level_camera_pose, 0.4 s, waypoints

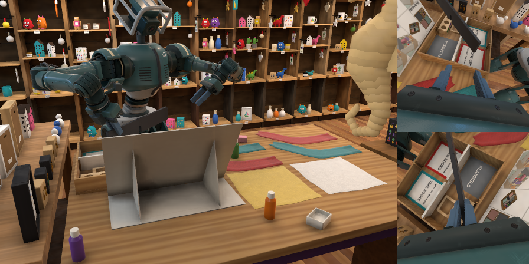R -284 356 1039, 24 85 46, 88 0 -47, 9. L -12 322 1321, -70 66 -29, -38 0 92, 50. Base. Camera 560, 0 33 94, 100 1 0
R429589510524585546588500453009 L497580580430566471462500592050 B500500500

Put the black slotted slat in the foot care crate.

R434599514501585552600500498000
